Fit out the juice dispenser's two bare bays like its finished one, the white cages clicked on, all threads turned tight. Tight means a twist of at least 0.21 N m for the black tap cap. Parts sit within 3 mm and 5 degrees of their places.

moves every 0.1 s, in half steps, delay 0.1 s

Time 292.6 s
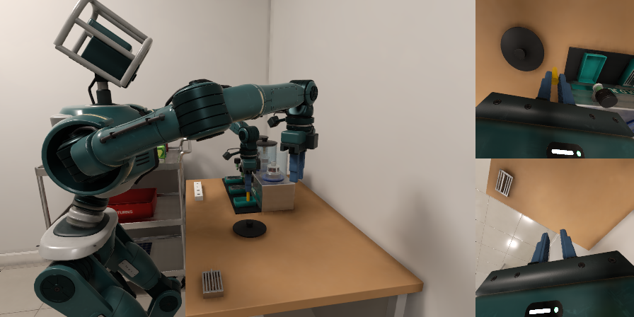C515 R537557419500600500559500581022e483509367 L511593502500600500493500600014e462516554

L514436514
L519420520
L523410523e486464500
L525408527e487464495
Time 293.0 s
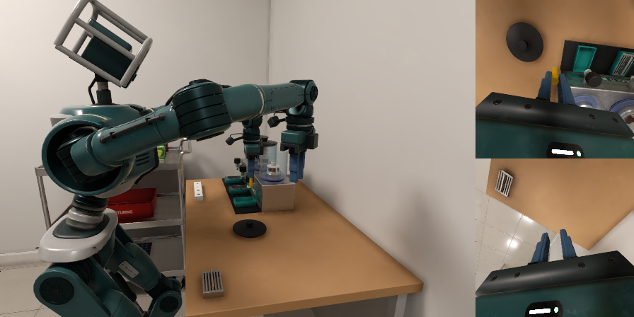C515 R537557419500600500559500581022e483509367 L515576506500600500493500600014e459510555

L526406529502498500500e489468493
L526406531e493470489
L530408533e496472484
L535412536e502476480
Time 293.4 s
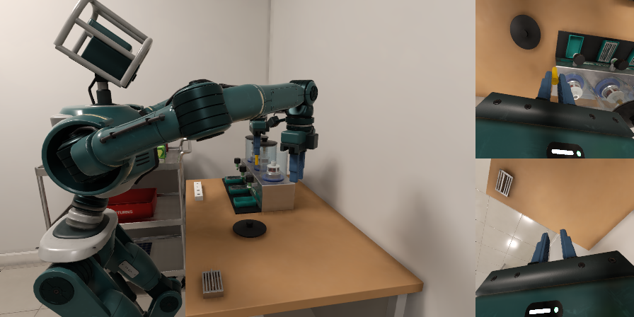C515 R537557419500600500559500581022e483509367 L520555513500600500493500600014e457503553

L538420544e507482477
L542432549e513488472
L547458555e520500469
L554486560e526512467
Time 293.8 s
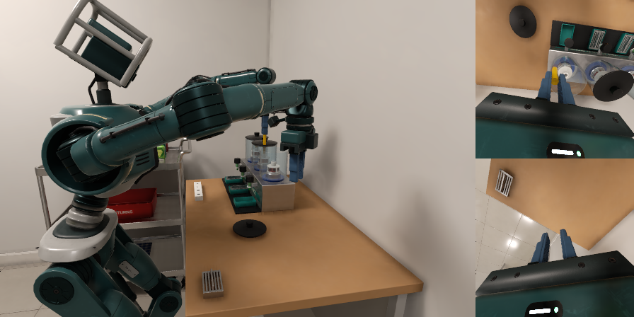C515 R537557419500600500559500581022e483509367 L529540524500600500493500600014e460501547

L554516560
L547538555
L529552537
L512558517
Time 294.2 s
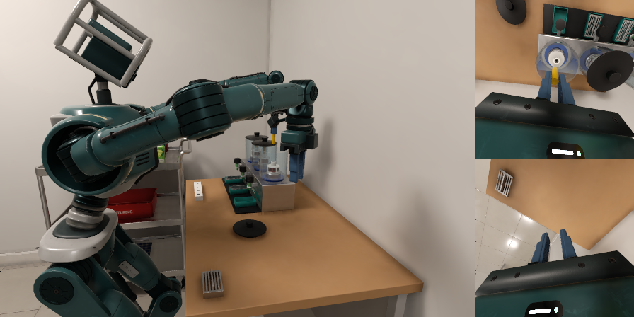C515 R537557419500600500559500581022e483509367 L538547535499600500493500600014e466507542

L504560503
L500558500500498500500
L500550500
L500534500
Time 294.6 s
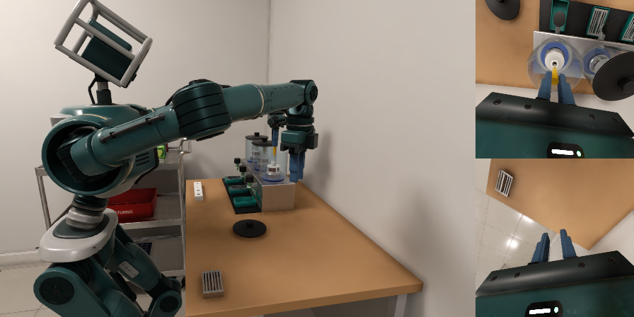C515 R537557419500600500559500581022e483509367 L539560535500600500492500600014e466512546

L500518500
hold
hold
hold
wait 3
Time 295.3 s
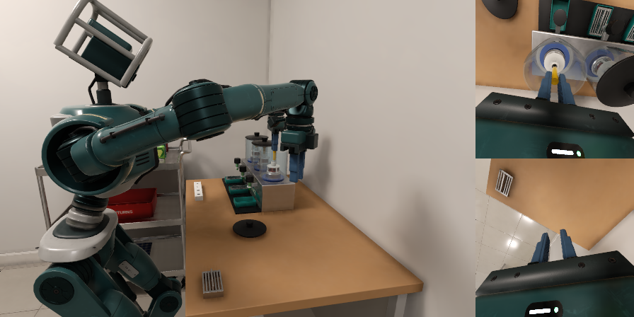C515 R537557419500600500559500581022e483509367 L539562535500600500492500600014e466513547

L498512498e496496502
L498520498
L498514500
L500508500
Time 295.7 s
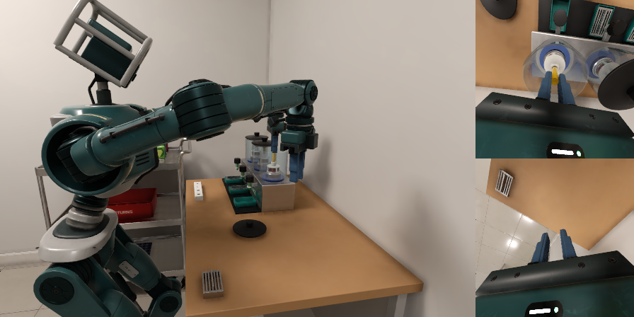C515 R537557419500600500559500581022e483509367 L539564535500600500492500600014e465513547

hold
hold
L500508500
L500516500
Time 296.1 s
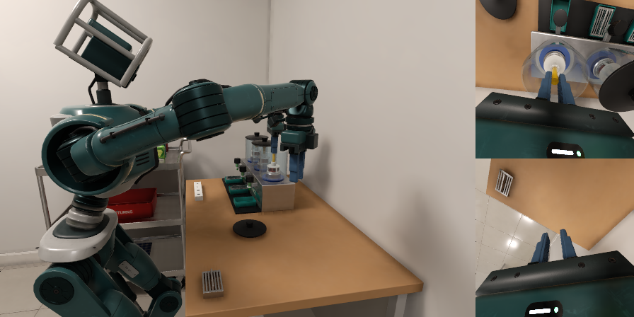C515 R537557419500600500559500581022e483509367 L539565535500600500492500600014e465514548

L500516500
L500512500
L500508500
hold
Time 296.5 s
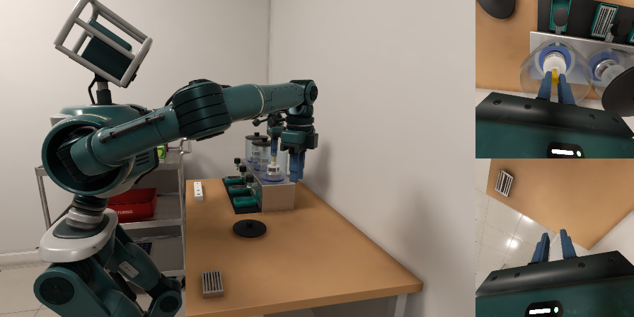C515 R537557419500600500559500581022e483509367 L539568535500600500492500600014e465515548

hold
L500504500500500500517
hold
hold
hold
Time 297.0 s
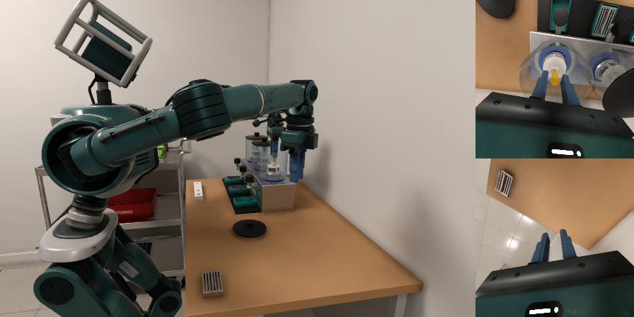C515 R537557419500600500559500581022e483509367 L539568535500600500492500600031e465515548

hold
hold
hold
hold
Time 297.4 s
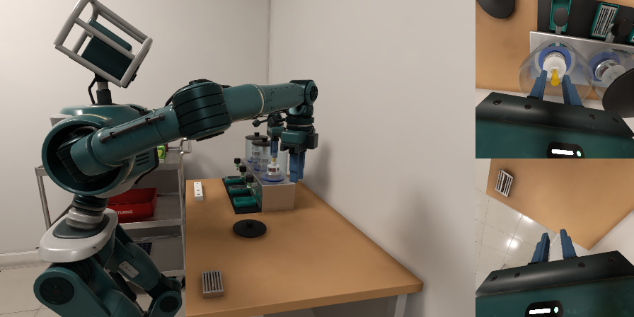C515 R537557419500600500559500581022e483509367 L539568535500600500492500600031e465515548

hold
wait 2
L500478500
L500454498
L499442494
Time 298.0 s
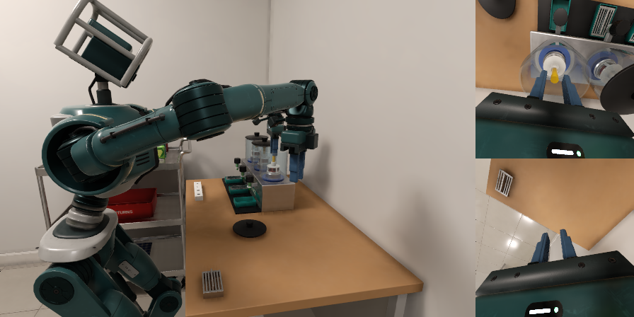C515 R537557419500600500559500581022e483509367 L539564535500600500492500600031e465513547

L494440487500500500515
L481450462e491466493
L470462435
L460476416
